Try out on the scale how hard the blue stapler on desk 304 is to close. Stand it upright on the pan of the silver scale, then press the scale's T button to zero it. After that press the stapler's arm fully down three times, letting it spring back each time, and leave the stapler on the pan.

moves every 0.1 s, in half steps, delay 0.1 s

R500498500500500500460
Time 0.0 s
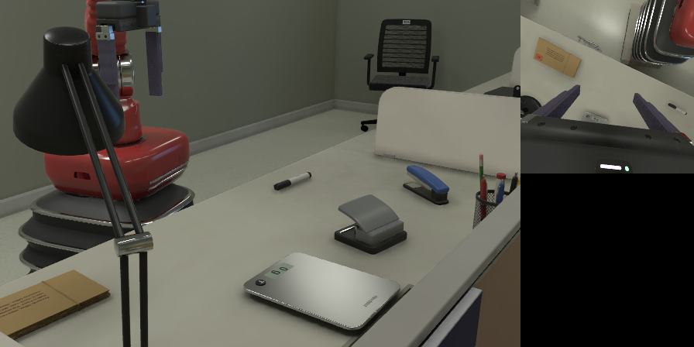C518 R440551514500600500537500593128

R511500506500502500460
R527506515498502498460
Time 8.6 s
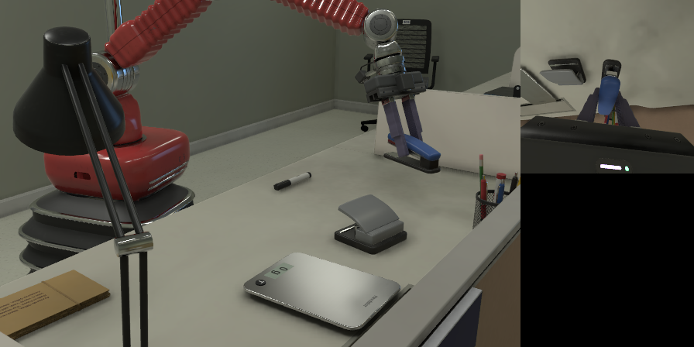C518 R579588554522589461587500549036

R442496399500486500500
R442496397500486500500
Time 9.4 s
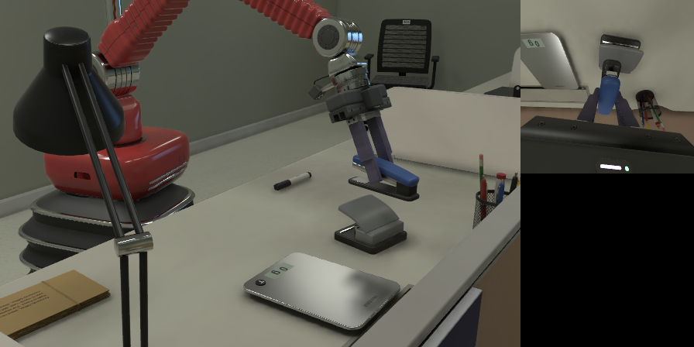C518 R554589510531589467573500568036

R442494399500486498500
R442496399498486498500
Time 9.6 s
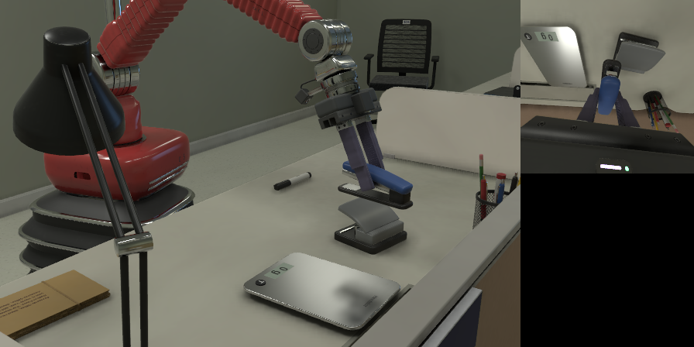C518 R548589500532589469569500572036

R442498399498486500500
R442504399498488500500
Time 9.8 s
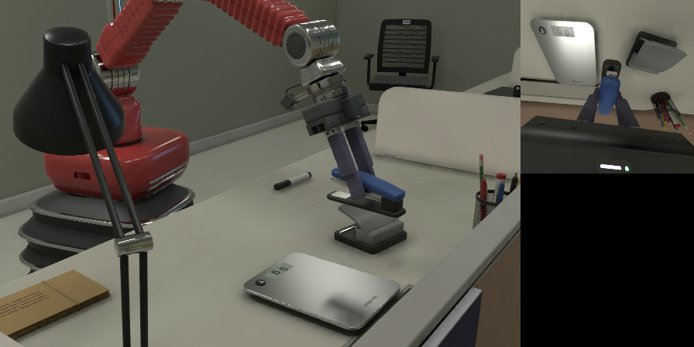C518 R544588493534589470567500575036

R445516401498490498500
R448532406498490498500
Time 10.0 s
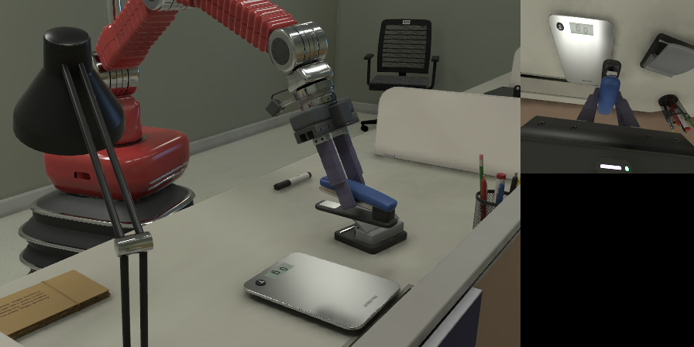C518 R537589480535589472562500578036

R455554421
R464570440500496500500
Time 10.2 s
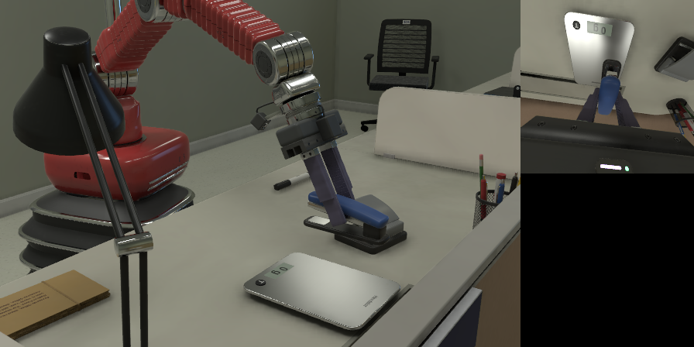C518 R533592473536589473560500580036

R479568465
R491550483
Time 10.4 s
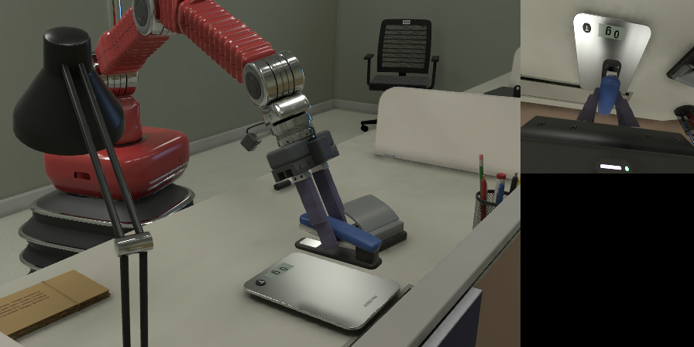C518 R529600466537589473559500581036

R500524498
hold
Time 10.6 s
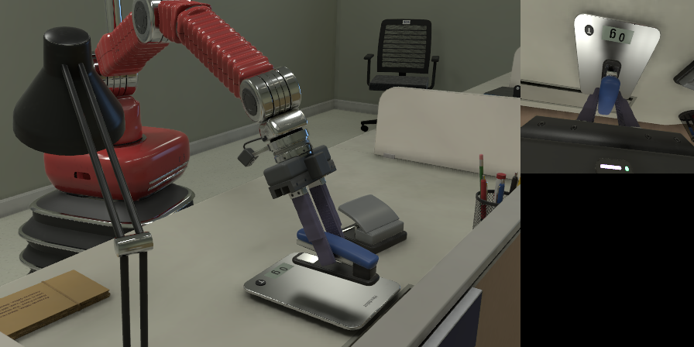C518 R528606464537589473559500581036

hold
hold
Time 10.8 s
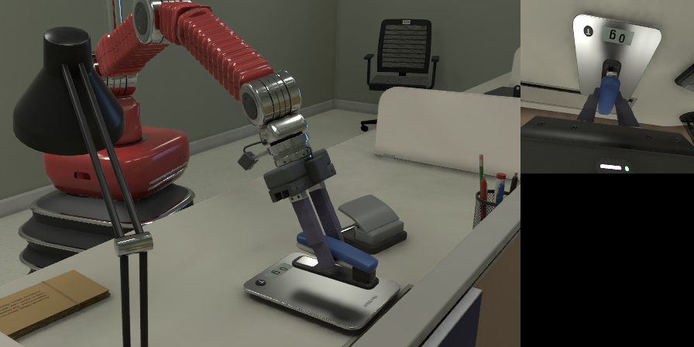C518 R528607464537589473559500581036

hold
R498514500500502500500
R496532501
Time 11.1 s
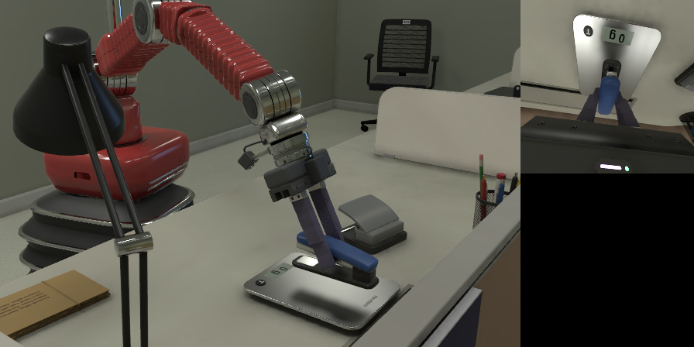C518 R528607464537589473559500581036

R494540503
R494526501
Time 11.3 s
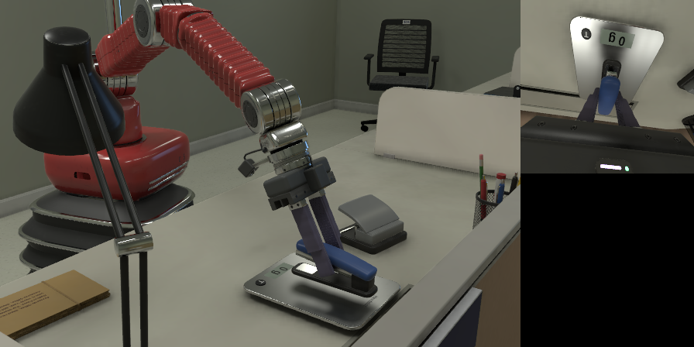C518 R527612464536589473559500580036

R496512501
hold
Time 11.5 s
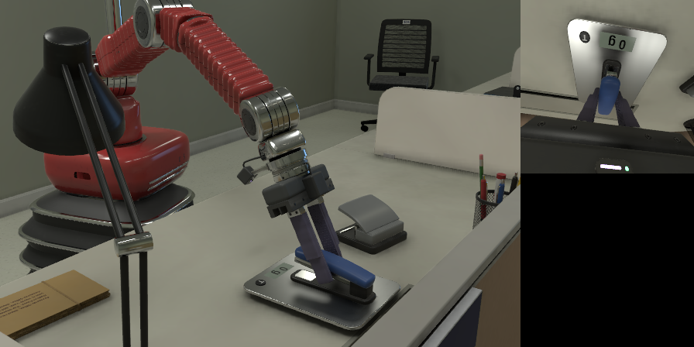C518 R527614464536589473559500580036

hold
R500502502500500500519
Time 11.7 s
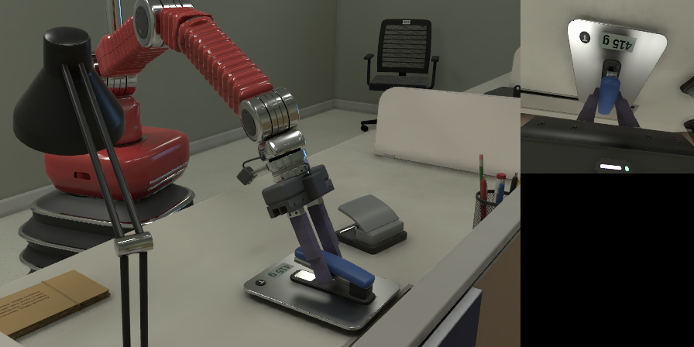C518 R527614464536589473559500580036

hold
hold
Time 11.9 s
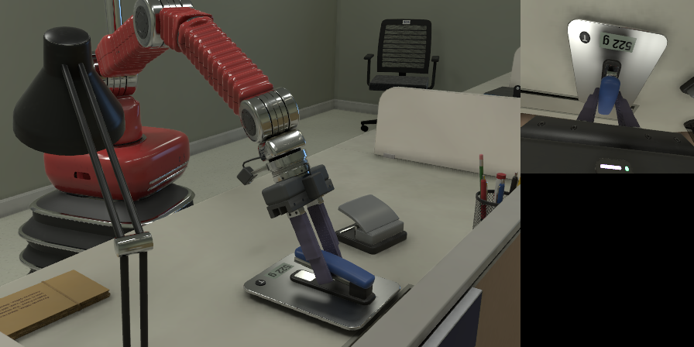C518 R527614464536589473559500580036

hold
hold
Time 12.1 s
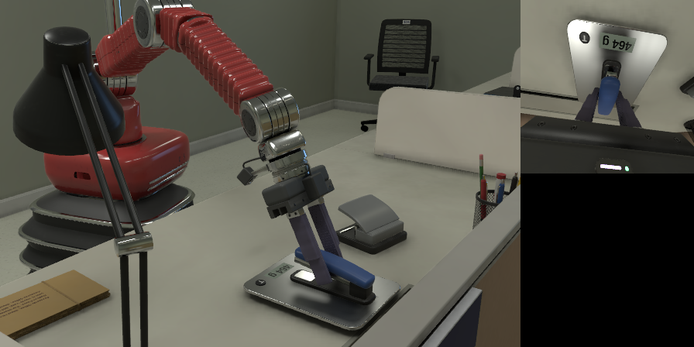C518 R527614464536589473559500580044

R498498500
hold
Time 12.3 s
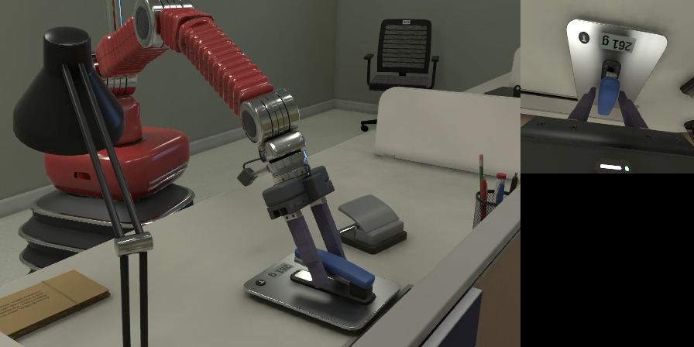C518 R527615464536589473559500580055

hold
hold
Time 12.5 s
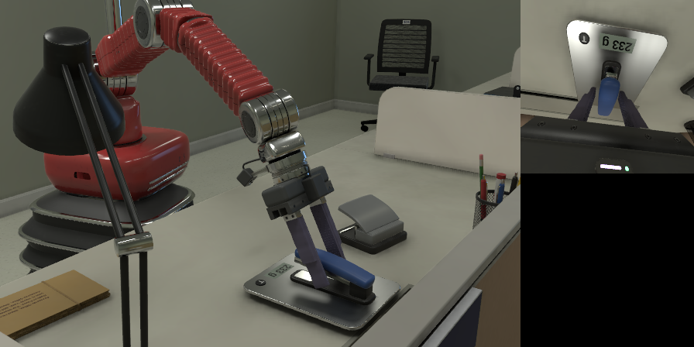C518 R527615464536589473559500580055

R493482505
R486466511
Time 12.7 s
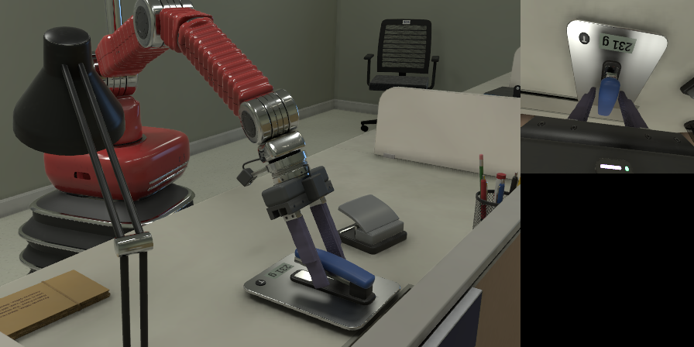C518 R527615464536589473559500580055

R476446515
R473440519
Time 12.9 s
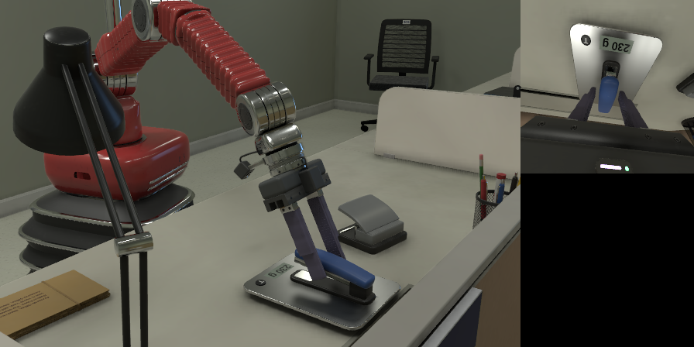C518 R525611466536589473559500580055

R475444517
R480458514
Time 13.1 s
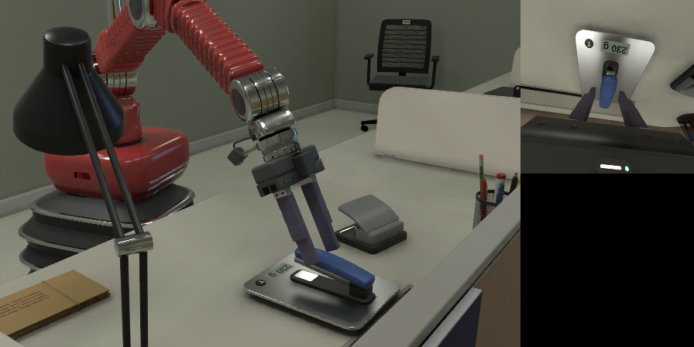C518 R522605468537589472559501580055

R489478508
hold
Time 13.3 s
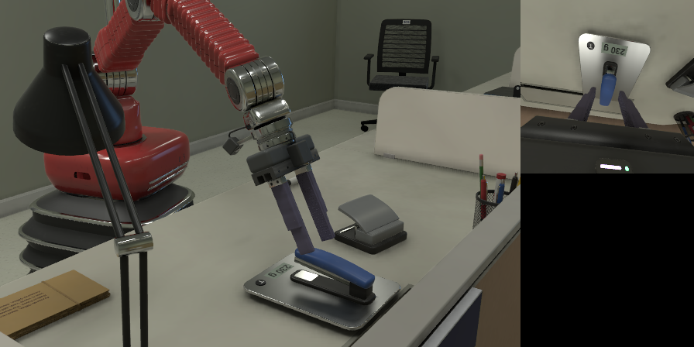C518 R521601469536589473559500580055

hold
hold
R498498500
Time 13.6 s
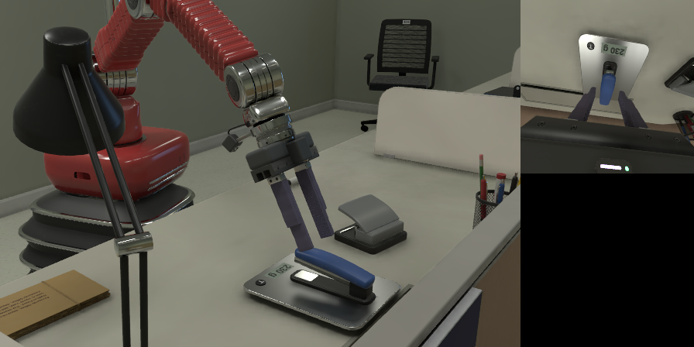C518 R521601469536589473559500580055

R489498498502500502460
R473500497505500503460
R448502496508500511460
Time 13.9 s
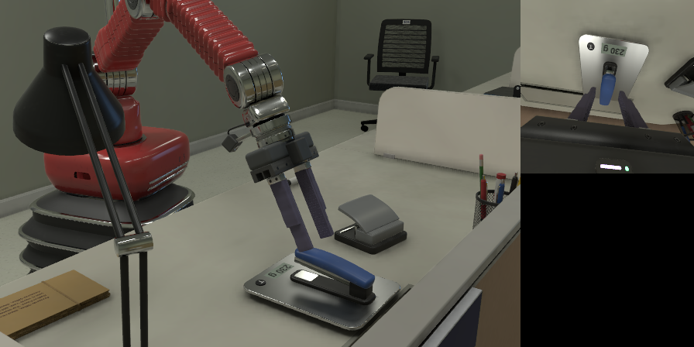C518 R520601469536589473559500580055

R424508496512500518500
R416522496514500522500
